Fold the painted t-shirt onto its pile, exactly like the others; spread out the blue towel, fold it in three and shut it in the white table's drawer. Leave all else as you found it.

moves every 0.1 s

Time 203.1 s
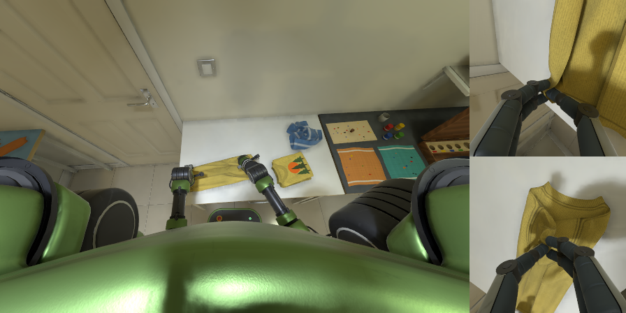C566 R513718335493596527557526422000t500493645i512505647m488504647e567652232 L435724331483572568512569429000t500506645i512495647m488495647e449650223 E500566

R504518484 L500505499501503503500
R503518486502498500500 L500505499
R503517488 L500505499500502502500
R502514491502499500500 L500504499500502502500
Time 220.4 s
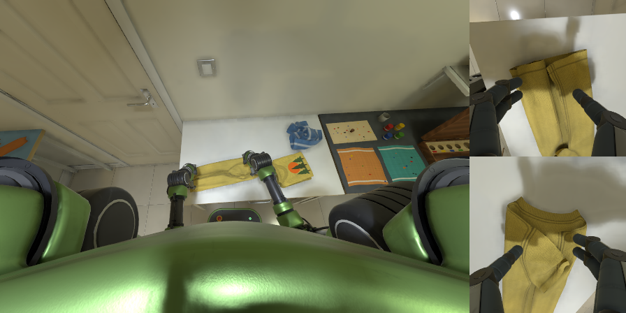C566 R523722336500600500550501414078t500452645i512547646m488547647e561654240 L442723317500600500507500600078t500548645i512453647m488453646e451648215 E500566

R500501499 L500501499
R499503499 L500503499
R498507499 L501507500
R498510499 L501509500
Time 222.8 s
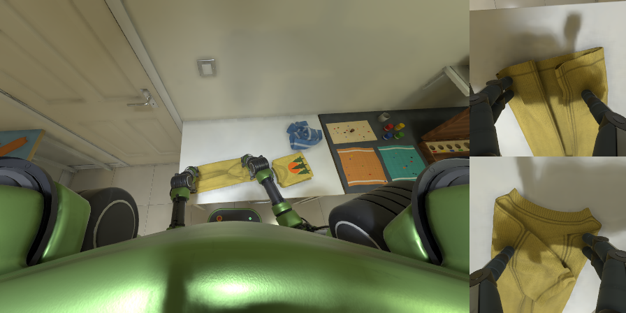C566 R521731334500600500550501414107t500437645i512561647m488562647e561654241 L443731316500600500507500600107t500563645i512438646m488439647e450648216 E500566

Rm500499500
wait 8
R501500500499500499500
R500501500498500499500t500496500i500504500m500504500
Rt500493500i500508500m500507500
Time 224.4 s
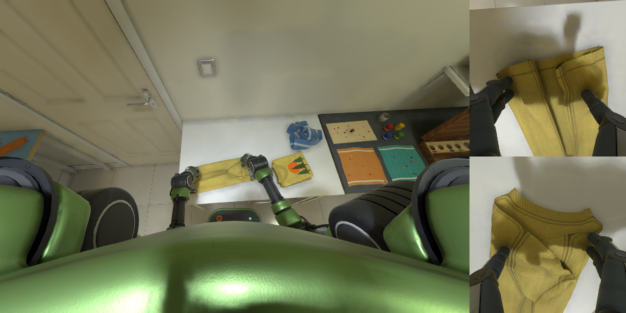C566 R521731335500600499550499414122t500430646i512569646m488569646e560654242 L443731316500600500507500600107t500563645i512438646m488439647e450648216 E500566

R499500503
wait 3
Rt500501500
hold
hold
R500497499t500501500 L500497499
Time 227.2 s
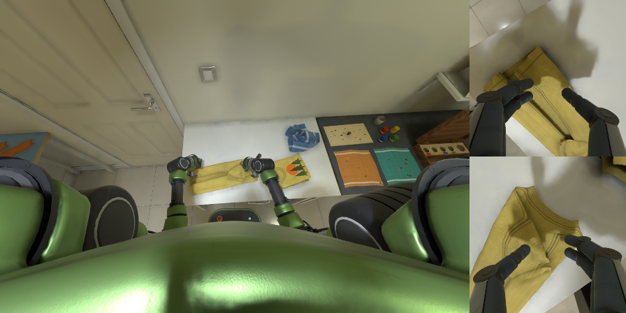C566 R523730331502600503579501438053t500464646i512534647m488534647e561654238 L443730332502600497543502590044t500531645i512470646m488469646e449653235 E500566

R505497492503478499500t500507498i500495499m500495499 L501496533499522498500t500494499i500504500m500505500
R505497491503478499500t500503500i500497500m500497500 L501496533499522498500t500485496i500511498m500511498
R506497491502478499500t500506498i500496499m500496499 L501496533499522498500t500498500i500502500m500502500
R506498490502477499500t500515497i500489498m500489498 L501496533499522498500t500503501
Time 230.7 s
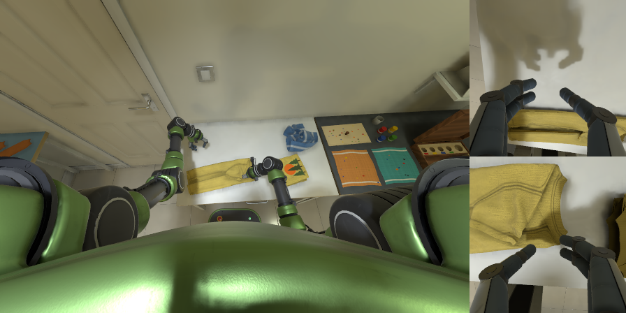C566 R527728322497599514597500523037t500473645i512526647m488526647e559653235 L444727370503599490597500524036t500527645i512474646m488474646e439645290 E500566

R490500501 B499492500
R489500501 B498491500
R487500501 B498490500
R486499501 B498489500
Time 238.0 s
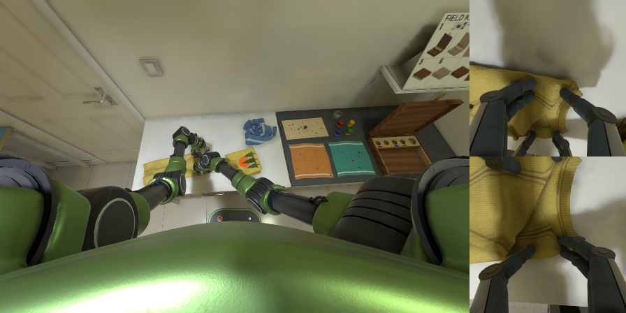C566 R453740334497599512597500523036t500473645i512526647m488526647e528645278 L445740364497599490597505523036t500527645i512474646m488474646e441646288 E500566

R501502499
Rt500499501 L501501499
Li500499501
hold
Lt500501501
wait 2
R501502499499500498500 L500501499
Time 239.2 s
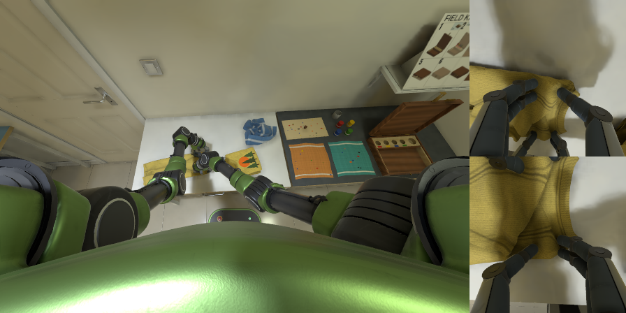C566 R452740334499599511597498523028t500477645i512522647m488522647e526644280 L445740364497599490597505523028t500523645i512477647m488477646e441646289 E500566

R500502498t500505500i500495500m500495500 L498501498t500495500i500505500m500504500
R500502498t500505500i500495500m500495500 L498501498t500495500i500505500m500504500
R500502498t500505500i500495500m500495500 L498501498t500495500i500506500m500504500
R499502498t500505500i500495500m500495500 L498501498t500495500m500504500
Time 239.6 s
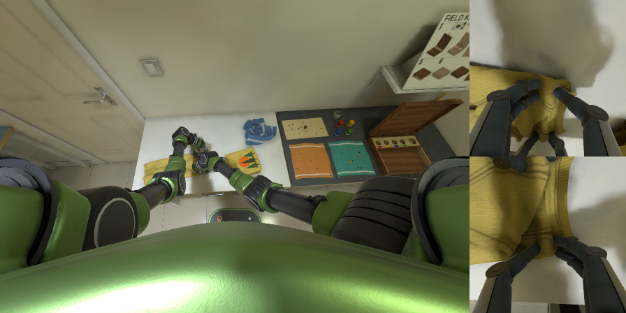C566 R451740334499599511597498523019t500481645i512517647m488518647e525644280 L444740364497599490597505523019t500518646i512481647m488481646e441646289 E500566

Rt500505500i500495500m500495500 L498501498t500495500i500506500m500504500
R499502498t500505500i500494500m500494500 L498501498t500495500i500506500m500504500
Rt500505500i500494500m500494500 L498501498t500495500i500506500m500504500
R500503498t500505500i500494500m500494500 L498501498t500494500i500506500m500505501
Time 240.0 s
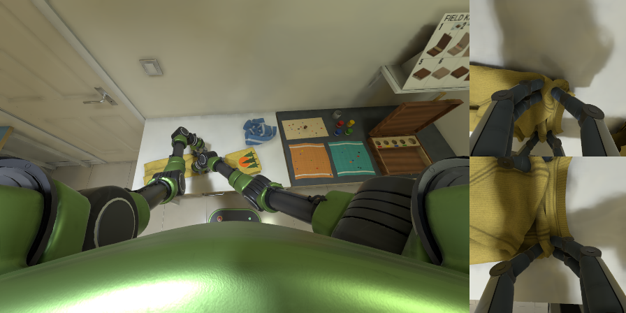C566 R450740334499599511597498523010t500485646i512511647m488514647e524643280 L443740364497599490597505523011t500513646i512485647m488485646e440646289 E500566

R500503498t500505500i500494499m500493499 L498501498i500507499m500505500
Rt500500499i500494499m500493499 Lt500494500m500505500
Ri500494499m500493499 Lt500494499i500507499m500506499
Rt500499500i500494500m500493499 L500501498t500495499m500506499
Ri500494499m500498499 Lt500499499i500502499m500506499
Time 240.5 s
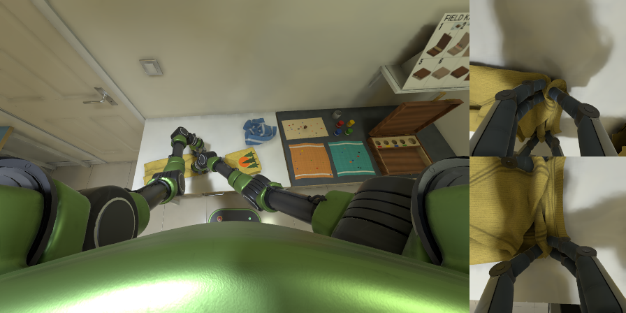C566 R450740334499599511597498523005t500485645i512506648m488509647e524643281 L442740364497599490597505523003t500509646i512489648m488490647e440646288 E500566

Rt500499500i500494499 Lm500506499
Rt500509496i500491495m500491496 Lm500506499
Rt500519491i500484491m500483492 Lm500507499
Rt500526486i500479487m500477488 Li500501500m500507499
Rt500524487m500479489 Lm500507499
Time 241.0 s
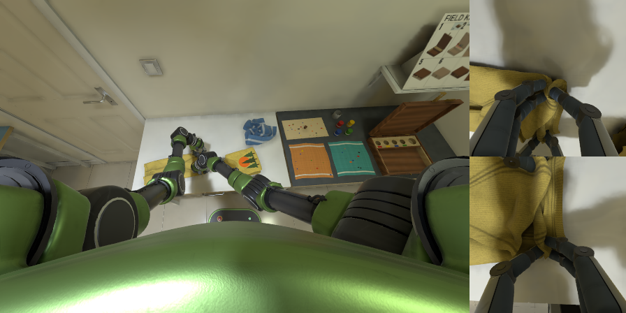C566 R450741334500599511597498523000t500488644i512503646m488506646e524643281 L442740364497599490597505523003t500511646i512489647m488493648e440646288 E500566

Ri500480489 Lt500491497i500506498m500507497
Rm500480490 Lt500481491i500514494m500515492
R501500498 Lt500473484i500521490m500522487
R501498498 L501499499t500473483i500521489m500523487
R501495498 L501495499t500474484i500520490
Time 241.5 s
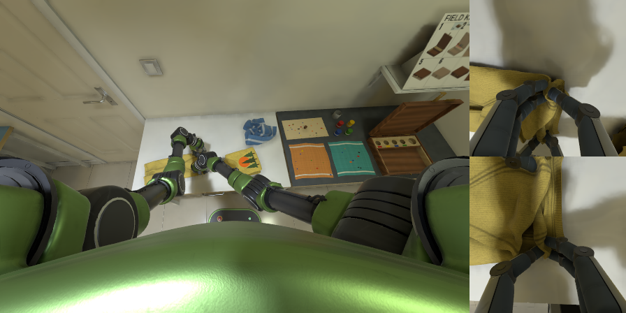C566 R450740334500599511597498523000t500489643i512503646m488505646e524643280 L442740364497599490597505523000t500507645i512492646m488494647e440646288 E500566

R501489499 L501489499m500522488
R501484499 L501484499
R501481499 L501481499
R502481498 L501481498
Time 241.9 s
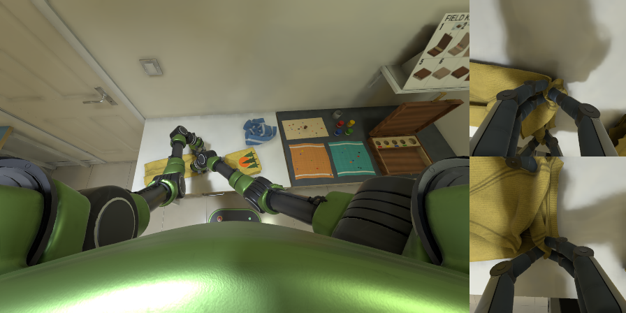C566 R450737333500599511597498523000t500489643i512503646m488504645e526645278 L442736363497599490597505523000t500507644i512492646m488494647e441647285 E500566

R501483499 L501483499
R501487499 L501487499
R501492499 Lt500475485
hold
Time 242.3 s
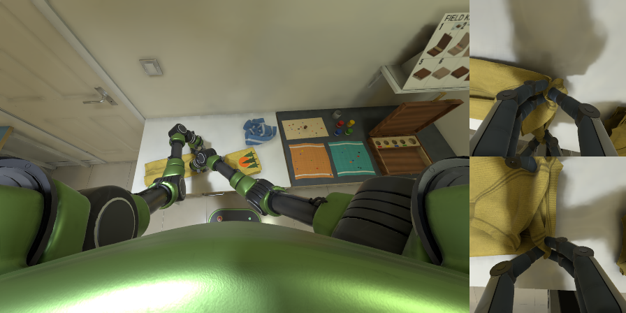C566 R450732333500599511597498523000t500489643i512503646m488504645e528646277 L442732363497599490597505523000t500507644i512492646m488494647e441648284 E500566

hold
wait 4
R502499499 L502499499
hold
hold
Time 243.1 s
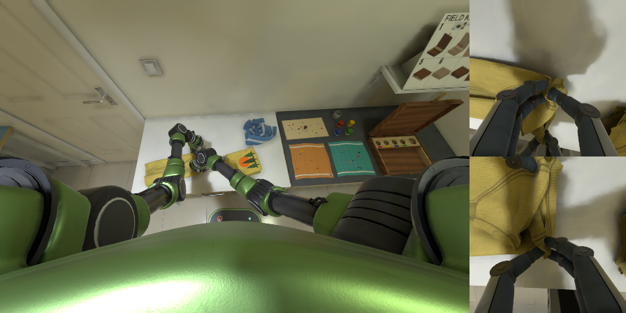C566 R451732333500599511597498523000t500489643i512503646m488504645e528646277 L443732363497599490597505523000t500507645i512492646m488494647e441648284 E500566

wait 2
R501498497 L501498498
R501496496 L501496496
R501493492500500501500 L500492493
R501489489500499501500 L500488489
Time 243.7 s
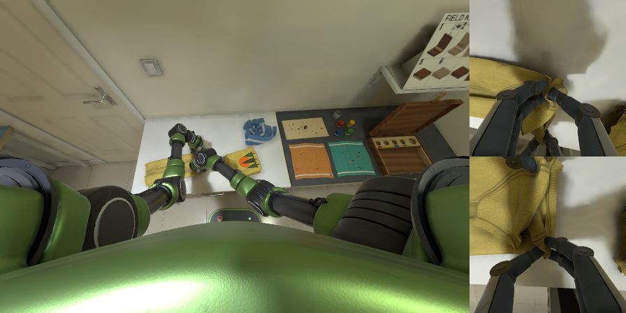C566 R451731332500599511597498523000t500489643i512503646m488504645e529646276 L443731362497599490597505523000t500507645i512492646m488494647e441648282 E500566

R501484484500499502500 L500484485501499500500
R501480482 L501480481
R501477480501499502500 L501477480
R501476480501499502500 L501475480500499499500
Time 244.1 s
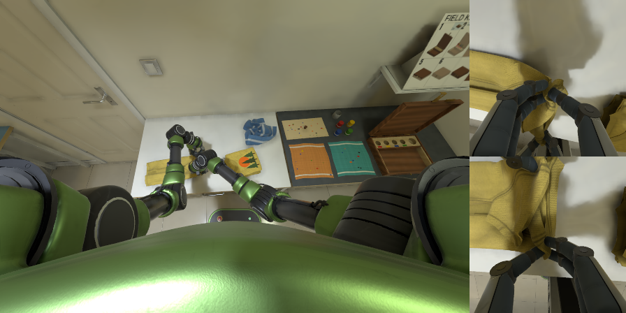C566 R451726328498599511597500524000t500489643i512503646m488504645e533649271 L443726358497600491597505524000t500507645i512492646m488494647e442651275 E500566

R501474480501499502500 L500474481
R501473482501499502500 L500474482500498499500
R501473482500499502500 L500473483
R501473484500499502500 L501473483
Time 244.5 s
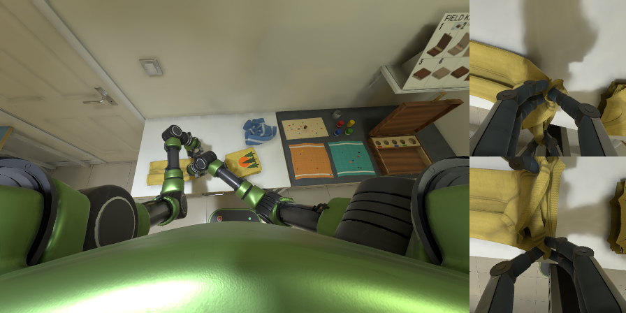C566 R450719323496599512597501525000t500489643i512503646m488504645e537651266 L442719353498600491597504525000t500507645i512492646m488494647e443653268 E500566

R501472485500499503500 L501472485500499500500
R501471486501499503500 L502471485
R502470486501499503500 L502470487500499501500
R503469487502499503500 L503469487500499503500
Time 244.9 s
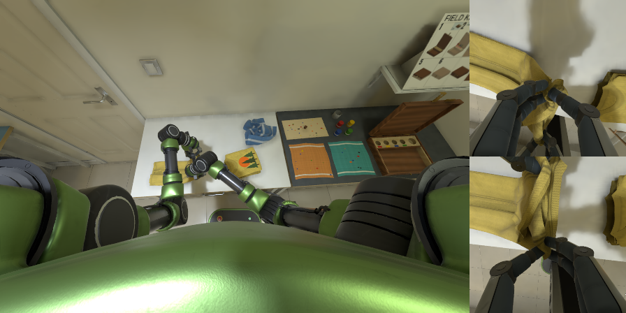C566 R450709318492599513596504526000t500489643i512503646m488504645e541652263 L443709348498600491596504526000t500507645i512492646m488494647e444654263 E500566

R505468487502498504500 L504468488500498504500
R506467488502498504500 L505467487500498504500
R508466488501499504500 L507466488501498504500
R509466489501499504500 L507465489501499504500
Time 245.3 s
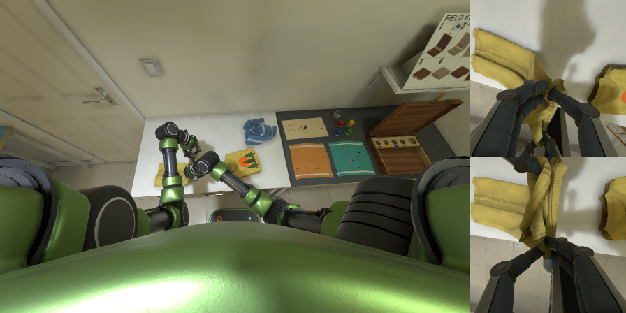C566 R452699314488598515596508528000t500489643i512502646m488504645e545653260 L444699344494599492596508528000t500507644i512492646m488494647e445654260 E500566

R511466490502499504500 L509465490501499504500
R512467491502499504500 L510466491500499504500
R513468493502499504500 L510468493500499504500
R513469495502499504500 L511469494500499504500
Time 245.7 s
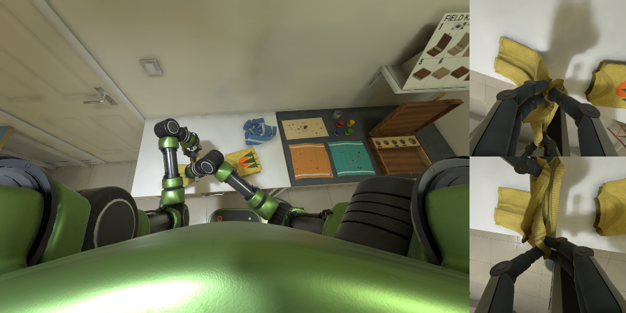C566 R455688312483597516595511529000t500489643i512502646m488504645e549654257 L446688342490599492595512529000t500507644i512492646m488494647e446654258 E500566

R514470497502499504500 L513470497501499504500
R516471499501499504500 L515471499501499504500
R520472501501499504500 L518472502
R523473503501500504500 L522473503500500503500
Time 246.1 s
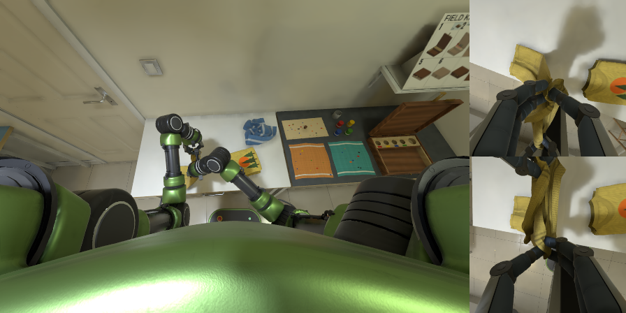C566 R460679312479596518594515530000t500489643i512502646m488504645e552654255 L450679341486599493594515530000t500507644i512492646m488494647e446654260 E500566

R527475505502500504500 L526474505500500504500
R529477506502500504500 L529476507501500504500
R529481507502500504500 L530481508501500504500
R530486507501500504500 L530486508501500503500
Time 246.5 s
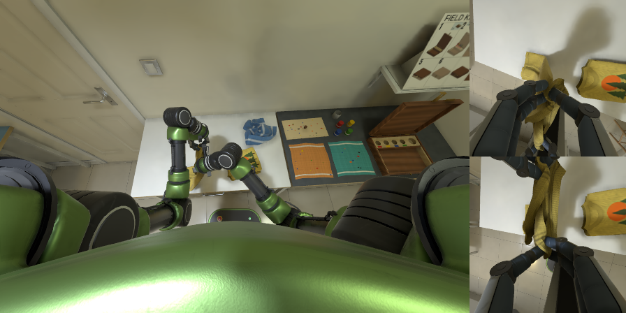C566 R468672314474595519593519531000t500489643i512502646m488504645e556655252 L458672343482598494593519530000t500507644i512492646m488494647e448653265 E500566

R529491508501500504500 L530491508500500503500
R530494508501500503500 L529494508
R530496509502501502500 L530496509500500502500
R530497509502501502500 L530497509
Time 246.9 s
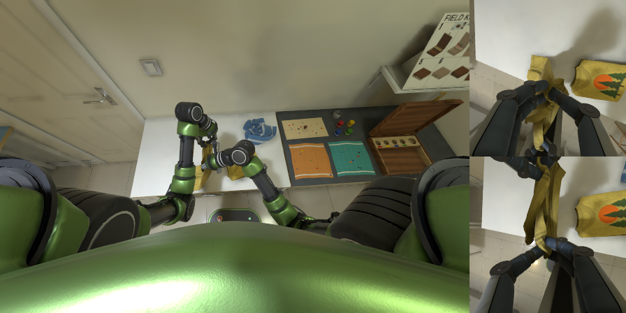C566 R477669317471593521593522531000t500489643i512502646m488504645e559655248 L467669346479598493593522530000t500507644i512492646m488494647e450652270 E500566

R531498509502501502500 L531497510500500501500
R531498510502501502500 L531498510499500501500
R532498510502501502500 L532498510499500502500
R531498510502500502500 L532498510
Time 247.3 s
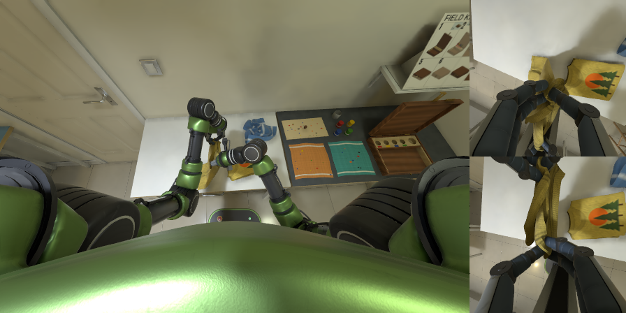C566 R485669320469592523592524530000t500489643i512502646m488504645e561654244 L476669349478597493592524530000t500507644i512492646m488494647e453651275 E500566

R531499510502500502500 L531498510
R530499509502500502500 L530499510500500501500
R529499509501501502500 L529499509
R529499508 L528499509
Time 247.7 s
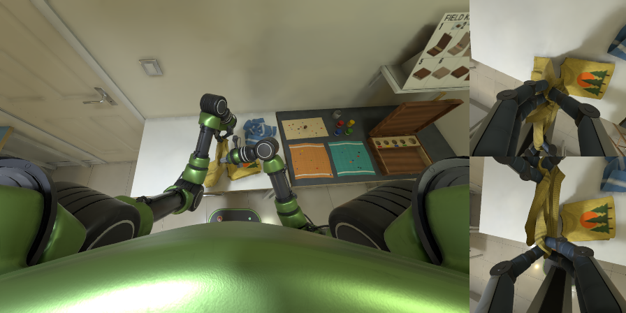C566 R496669324466591524592526531000t500489643i512502646m488504645e561654241 L486669353476597492592526530000t500507644i512492646m488494647e457649280 E500566

R528499508 L528499509
R528500508 L528499508
R527500508 L527499508
R527500508 L527500507
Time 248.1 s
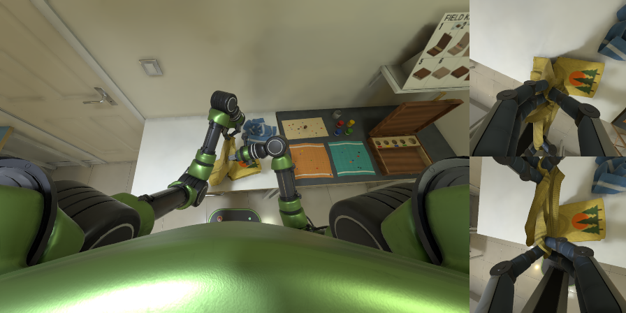C566 R505669327466591525592526530000t500489643i512502646m488504645e559654240 L495669356476597492592526530000t500507644i512492646m488494647e461647284 E500566

R526499507 L526499508
R526499507 L526500507
R525499507 L525499507
R524499507 L524499506
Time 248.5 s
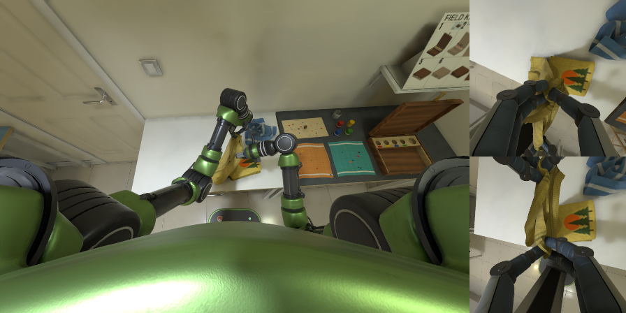C566 R513669329466591525592526530000t500489643i512502646m488504645e558654241 L503669359476597492592526530000t500507644i512492646m488494647e465645287 E500566

R521500506 L521499506
R517500504 L517499505
R512500502 L512500503
R508499501 L508499502
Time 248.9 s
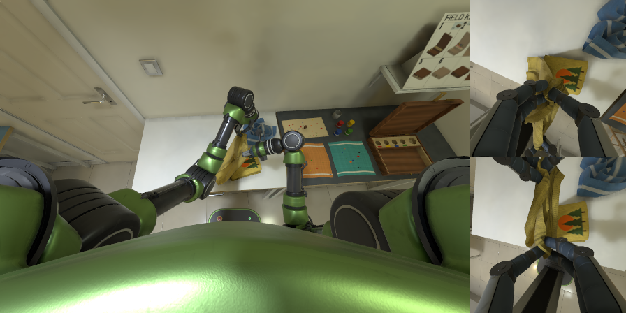C566 R519669331466591525592526530000t500489643i512502646m488504645e557654242 L510669361476597492592526530000t500507644i512492646m488494647e468643290 E500566

R504499500
hold
hold
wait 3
R498499499 L498500499500500501500
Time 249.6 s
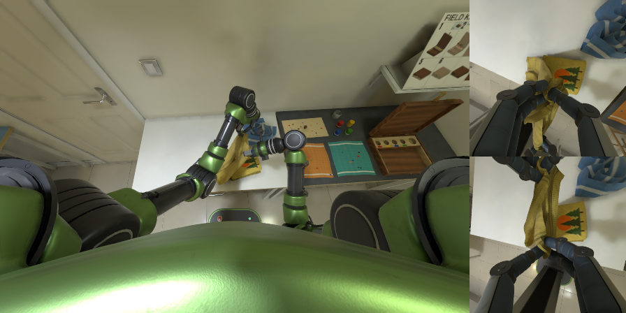C566 R520669332466591525592526530000t500489643i512502646m488504645e557654243 L511669361476597492592525530000t500507644i512492646m488494647e469642290 E500566

hold
hold
hold
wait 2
R501499499 L501499499
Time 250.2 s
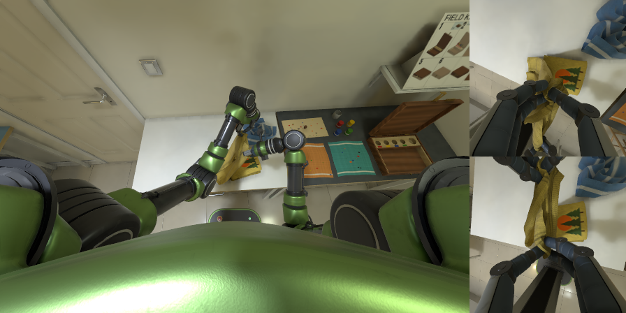C566 R520669332466591525592526530000t500489643i512502646m488504645e557654243 L510669361475596492592526530000t500507644i512492646m488494647e469642290 E500566

R503499500 L502499501
R506500503 L506499503
R509500505 L509499505
R513500507501500499500 L514500507501500499500
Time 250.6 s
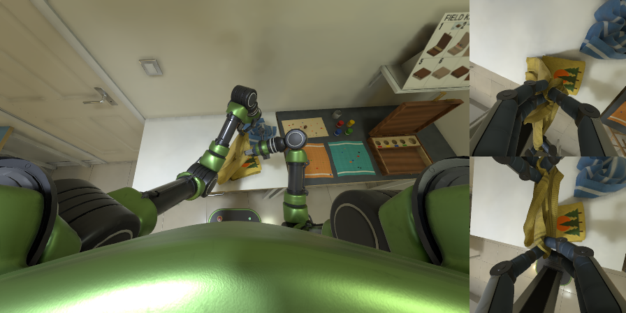C566 R522669333466591525592526530000t500489643i512502646m488504645e557654244 L512669363475596492592526530000t500507644i512492646m488494647e470641291 E500566

R517500509 L517501508
R519501509 L519501509
R520502509 L519501509500500499500
R520502509500500499500 L519501509
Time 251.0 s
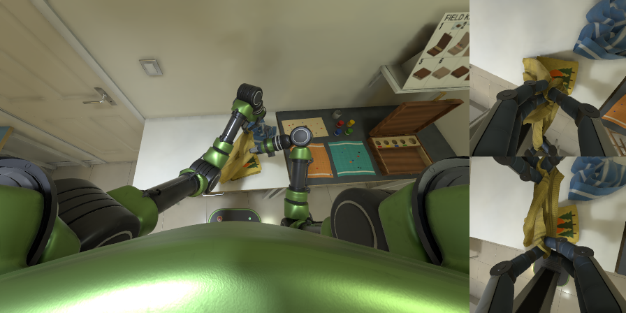C566 R528669336467591525592525530000t500489643i512502646m488504645e556655246 L518669366476597492592526530000t500507644i512492646m488494647e473639294 E500566

R519502508 L519502508501500498500
R519503507500500498500 L519504507
R518505505501500498500 L519506506501500498500
R518508505 L518508505
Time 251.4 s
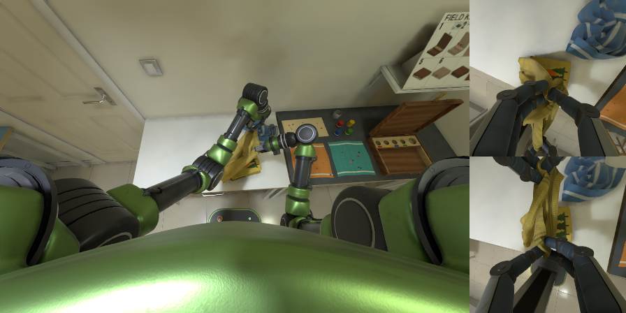C566 R534671339468591525592524530000t500489643i512502646m488504645e557655249 L525671368477597493592524530000t500507644i512492646m488494647e476636296 E500566

R518511505501500498500 L518510505501500498500
R518514504 L517513504501500498500
R517515504501500498500 L516514504
R514514502 L514514503501500498500
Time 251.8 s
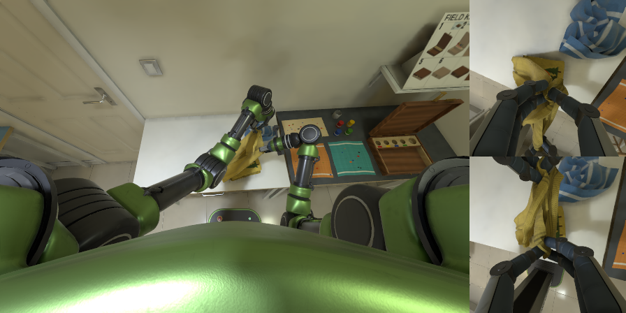C566 R539675340469592526593522531000t500489643i512502646m488504645e557655250 L530674370479597493593522530000t500507644i512492646m488494647e478635298 E500566

R511512501 L512513501
R508509500500500499500 L508510500
R505507500 L505507500
hold
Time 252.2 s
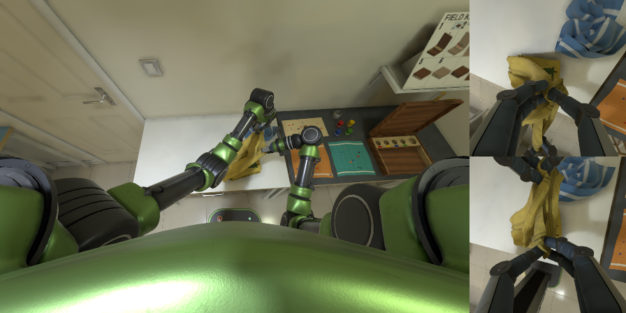C566 R543678341470592526593521531000t500489643i512502646m488504645e557655251 L533679371480598494593521530000t500507644i512492646m488494647e480634298 E500566

hold
R500500499
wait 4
R501500499 L501499499
R503500500501500499500 L503500500500500499500
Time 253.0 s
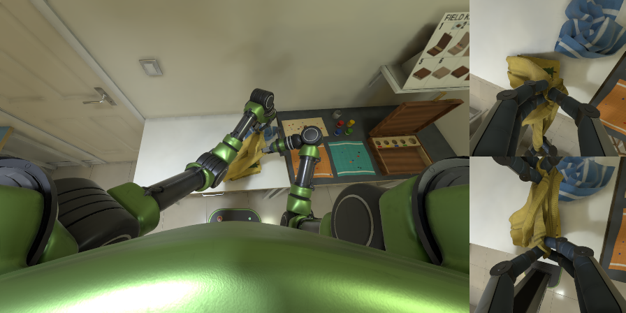C566 R543679341471592526593521531000t500489643i512502646m488504645e557655251 L533679371480598494593521530000t500507644i512492646m488494647e480634298 E500566

R507502501 L507502501
R511503502502500498500 L511503502501500498500
R515505503503500498500 L515505503501500497500
R518505504504500497500 L518505504502500496500
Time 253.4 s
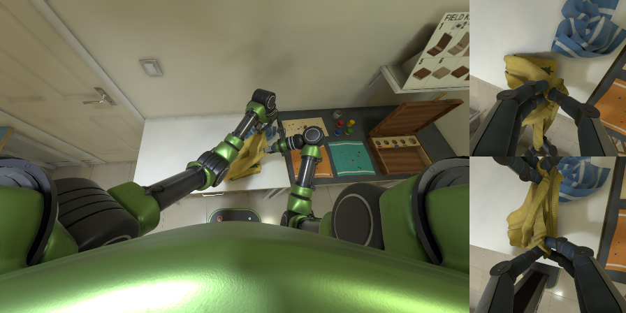C566 R546680342472592528593519531000t500489643i512502646m488504645e557655251 L537680372481598494593519531000t500507644i512492646m488494647e481632299 E500566

R520506504504501497500 L520506505501500496500
R521506504504501497500 L521506505502500496500
R521507504503501497500 L521506505502500496500
R521506505503500497500 L520507505502500496500
